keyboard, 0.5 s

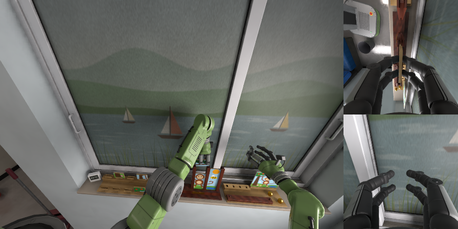R 451 459 471, -5 0 100, 100 0 5, 25, tips 19 -21 146, 18 20 146, -18 20 146, -18 -20 147. L 177 530 462, 11 99 0, 7 -1 100, 0, tips 19 7 146, 18 -8 147, -18 -9 146, -18 7 146. Base. Camera 1723, 0 45 89, 100 0 0

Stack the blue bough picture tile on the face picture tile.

R> x1 L> a6 f7 w1 j1
